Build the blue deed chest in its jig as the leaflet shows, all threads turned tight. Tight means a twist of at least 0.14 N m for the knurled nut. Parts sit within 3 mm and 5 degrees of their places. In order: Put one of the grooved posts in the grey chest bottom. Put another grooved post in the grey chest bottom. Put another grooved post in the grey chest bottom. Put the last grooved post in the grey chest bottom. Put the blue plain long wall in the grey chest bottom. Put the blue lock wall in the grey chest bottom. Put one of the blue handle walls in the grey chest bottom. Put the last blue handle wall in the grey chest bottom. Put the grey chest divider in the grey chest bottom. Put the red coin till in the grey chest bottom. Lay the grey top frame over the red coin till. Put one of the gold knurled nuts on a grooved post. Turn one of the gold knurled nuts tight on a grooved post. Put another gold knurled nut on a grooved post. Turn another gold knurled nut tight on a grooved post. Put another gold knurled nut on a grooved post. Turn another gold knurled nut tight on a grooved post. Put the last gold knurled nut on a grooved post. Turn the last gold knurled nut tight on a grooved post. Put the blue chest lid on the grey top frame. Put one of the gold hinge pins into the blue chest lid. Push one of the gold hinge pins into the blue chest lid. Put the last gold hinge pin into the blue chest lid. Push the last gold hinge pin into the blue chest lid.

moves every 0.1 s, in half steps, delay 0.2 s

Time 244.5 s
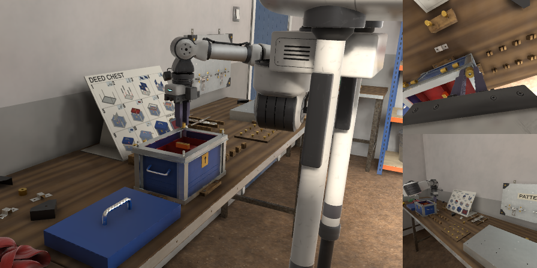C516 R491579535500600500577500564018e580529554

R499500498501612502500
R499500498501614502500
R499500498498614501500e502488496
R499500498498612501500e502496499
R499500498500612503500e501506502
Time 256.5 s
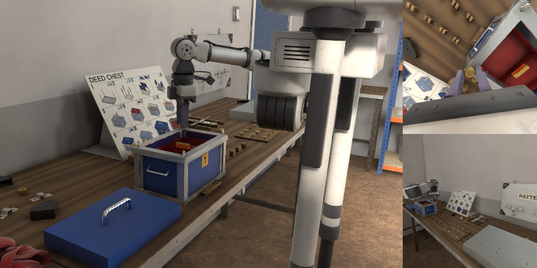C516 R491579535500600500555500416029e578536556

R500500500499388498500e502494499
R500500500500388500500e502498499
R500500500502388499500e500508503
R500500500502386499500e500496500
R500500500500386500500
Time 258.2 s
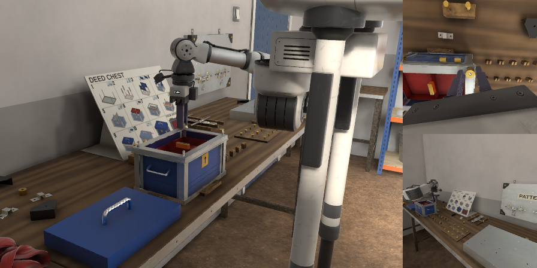C516 R491579535500600500523500597029e578538556

hold
hold
R500500500500522500500
R500500500500566500500e505480496
R500502500500598500500e508468494
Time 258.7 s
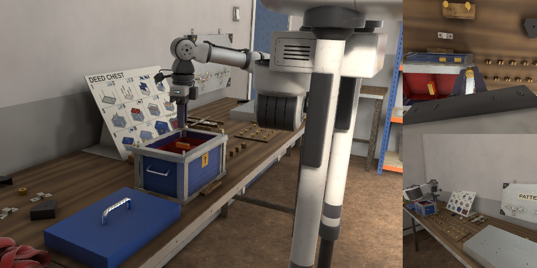C516 R491579535500600500525500597018e578538556

R500502500498610501500e508462491
R500502500498612501500
R500502500500612500500e507460489
R500502500500614500500
R500502500500614500500e507456486
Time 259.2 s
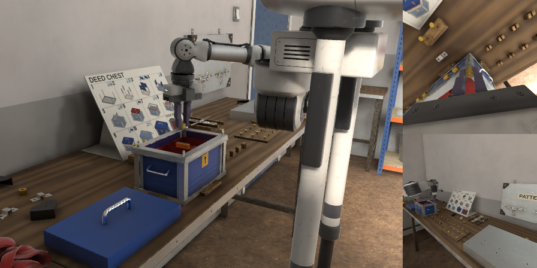C516 R491579535500600500593500538018e580528554

R500502500500612503500
R500502500500612503500
R500502500500612500500e502488496
R500502500500612500500
R500502500498614501500e500500500
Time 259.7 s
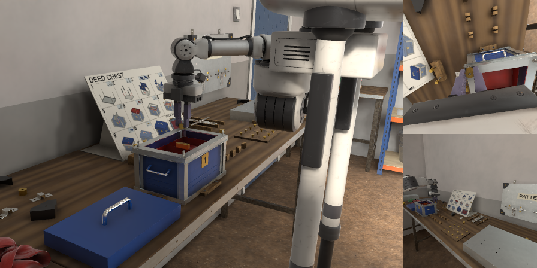C516 R491579535500600500578500438018e581520551

R500502500498614501500
R500502500500612500500e498508504
R500502500501612502500
R500502500500612503500e503514503
R500502500500612503500
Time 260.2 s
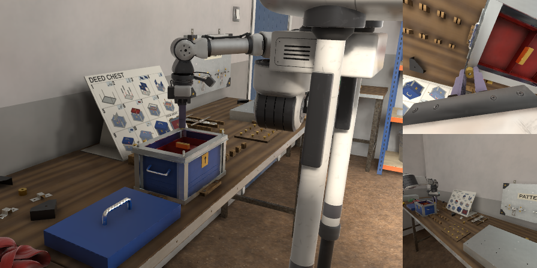C516 R491579535501600500484500401018e581519551

R500502500498612501500e500502500
R500502500500614500500e500498500
R500502500498614501500e497508503
R500502500498612501500e503502500
R500502500498612501500e499498498
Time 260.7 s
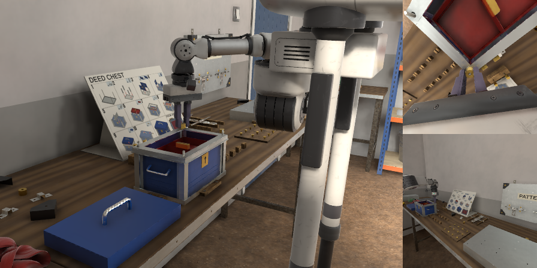C516 R491579535500600500406500466018e581519551

R500502500501614502500e500502500
R500502500501612502500
R500502500500612503500
R500502500500592503500e503464485
R500502500500548500500
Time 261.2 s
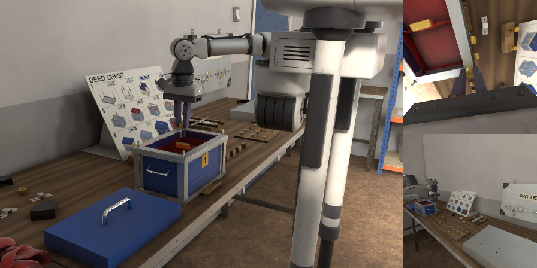C516 R491579535501600500423500564018e581516550

hold
hold
R500502500500498500511
hold
hold
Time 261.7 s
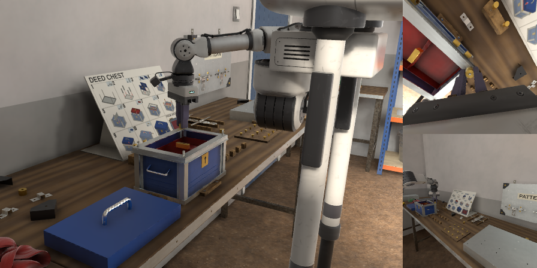C516 R491579535500600500448500585018e581513548

hold
R500498500500494500500
R500498500500458500500
R500500500500414500500
R500500500500390500500e499546517
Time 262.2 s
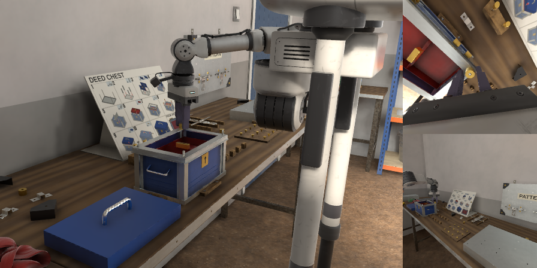C516 R491580535500600500443500582029e581515549

R500500500502386499500
R500500500502386499500e496540514
R500502500502386499500
R500500500499386498500
R499500498499386498500e492540512
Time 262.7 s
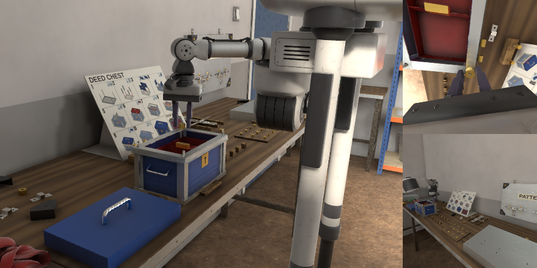C516 R491580535500600501400500495029e580527553

R498500501502386499500
R500500500502386499500e491530508
R500500500502386499500e497510503
R500502500500386500500e502498499
R500500500502386499500e498506501
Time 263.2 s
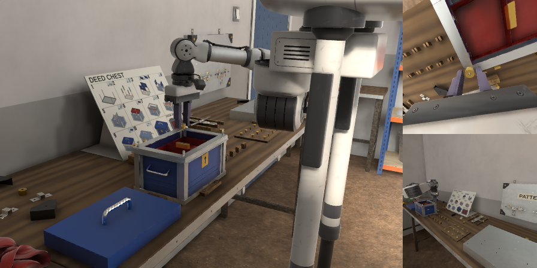C516 R491580535500600500457500410029e578536556

R500500500502386499500e499492498
R500500500500386497500e500494500
R500500500499386498500e497510503
R500500500500386500500e499498498
R500500500502386499500e500498500
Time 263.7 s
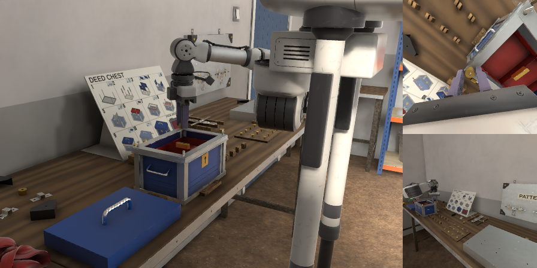C516 R491580535501600500559500419029e578536556

R502500499502386499500e502494499
R500500500500386500500e502498499
R500500500500386500500e498510501
R500500500500390500500e502498499
R500500500500428500500e505486496
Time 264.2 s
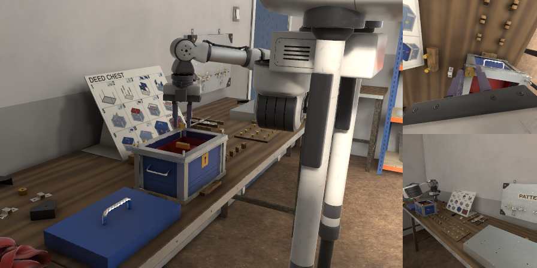C516 R491579535500600500599500512029e578536556

R500500500500472500500
hold
hold
R500500500500502500471
hold
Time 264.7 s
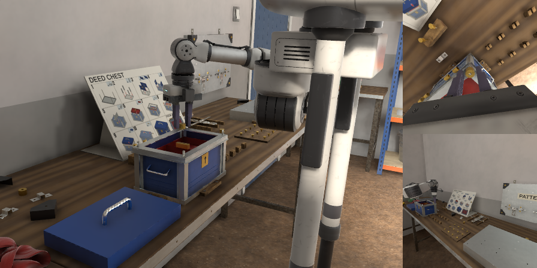C516 R491580535500600500585500553029e579534555

hold
hold
hold
hold
R500500500500504500500
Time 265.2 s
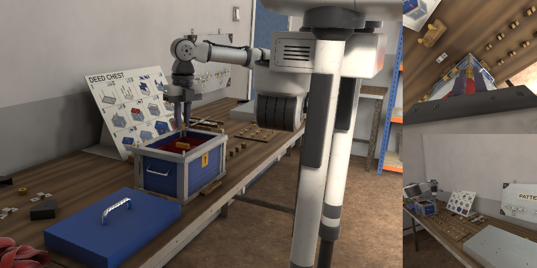C516 R491580535500600500585500552018e579534555

R500500500500538500500e502482496
R500500500500580500500
R500500500500600500500e505464490
R500500500500604500500
R500500500500604500500e505458488
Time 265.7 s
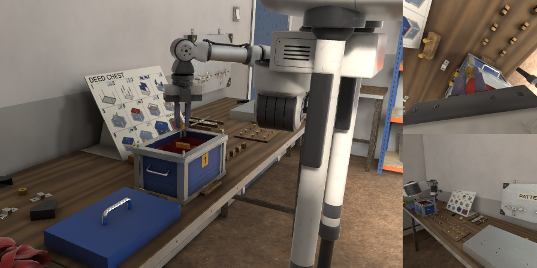C516 R491580535500600500600500506018e580529554

R500500500500604503500
R500500500500604503500e505458485
R500500500500604500500e501474492
R500500500500604500500e500492497
R500500500500604500500
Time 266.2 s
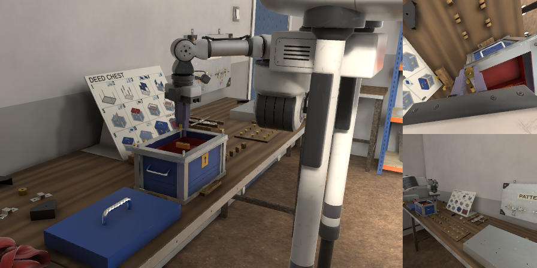C516 R491580535500600500561500421018e581520551

R500500500500604500500e503506503
R500500500500606503500
R500500500500606503500e501506502
R500500500500472500500e498504501
hold
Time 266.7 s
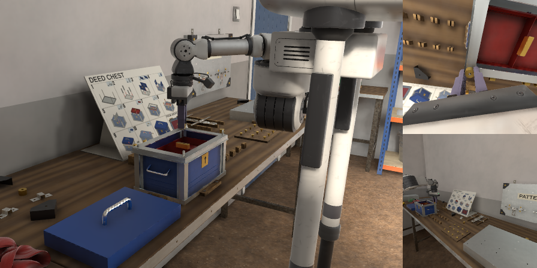C516 R491580535500600500469500405019e581520551

R500500500
hold
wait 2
R500500500502502499500
R500500500502508499500
R500500500500514500500
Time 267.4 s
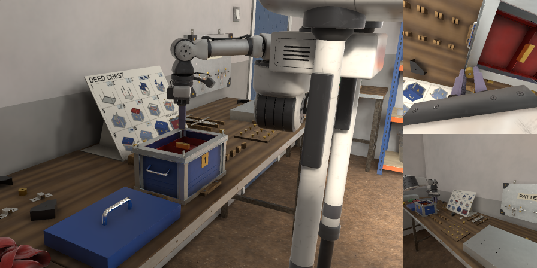C516 R491580535500600500500500400018e581520551

hold
R500500500500506500500
hold
hold
R500500500500502500518
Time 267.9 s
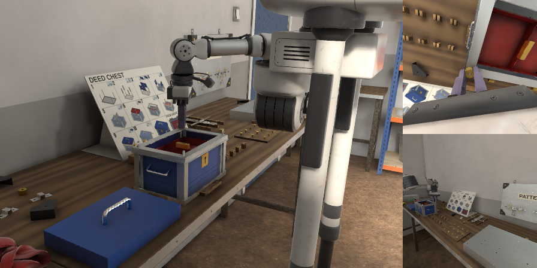C516 R491580535501600500494500400018e580519551

hold
hold
hold
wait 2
R500488500
R500468500
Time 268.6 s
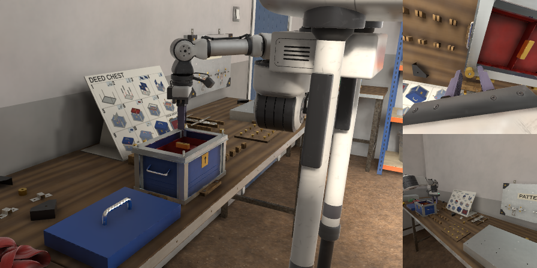C516 R491580535501600500494500400036e580519551

R489452493500494500500
R472448482500484500500
R446460470500468500500e435480510
R418482457500454500500e404486516
R405504447500446500500
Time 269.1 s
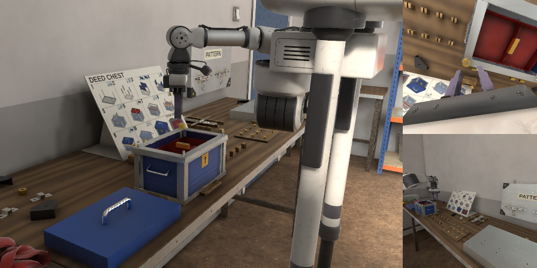C516 R485569531500600500506500400036e573515552

R401520442500444500500
R401528445500444500500
R401534445500444500500e378520499
R402536444500446500500e383520489
R402536444501446502500e385528482
